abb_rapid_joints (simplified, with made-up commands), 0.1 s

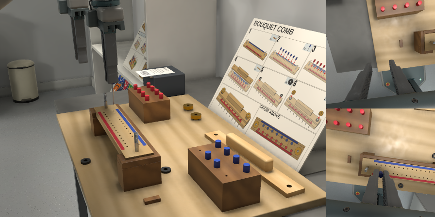R joints 125 15 -111 110 -60 71 -96, 492 -6 175, 0 0 -100, -2 -100 0, 11. L joints 132 43 -118 126 -64 76 -109, 461 205 184, 0 -1 -100, -2 -100 1, 42. Torso joints 623. Camera 273 -921 441, 33 88 -35, 93 -37 -3
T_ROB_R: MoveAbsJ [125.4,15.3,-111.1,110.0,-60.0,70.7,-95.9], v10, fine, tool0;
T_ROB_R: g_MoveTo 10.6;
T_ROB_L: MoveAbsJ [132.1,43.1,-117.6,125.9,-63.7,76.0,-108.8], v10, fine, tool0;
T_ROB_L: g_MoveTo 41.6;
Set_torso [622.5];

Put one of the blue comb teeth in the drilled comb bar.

T_ROB_R: MoveAbsJ [123.3,15.0,-112.5,111.2,-62.8,68.6,-94.5], v100, fine, tool0;
T_ROB_R: g_MoveTo 0.0;
